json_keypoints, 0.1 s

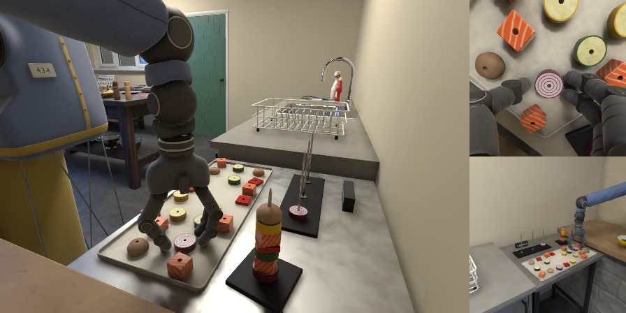R 720 -301 27, -1 1 -100, 79 62 0, 48, tips 0 -36 176, 15 35 178, -15 35 178. Camera 917 -664 340, -24 91 -34, 97 25 1
{"arm": {"points": [720.5, -302.5, 146.6, 692.9, -322.4, 26.6, 746.8, -280.1, 26.7], "thumb": [0.0, -36.1, 176.3], "index": [15.2, 35.0, 178.2], "middle": [-15.2, 34.7, 177.9]}}

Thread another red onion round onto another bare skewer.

{"arm": {"points": [720.4, -302.5, 147.0, 693.6, -321.8, 26.9, 746.2, -280.5, 27.1], "thumb": [0.0, -34.2, 176.3], "index": [15.2, 33.0, 178.2], "middle": [-15.2, 32.8, 177.9]}}
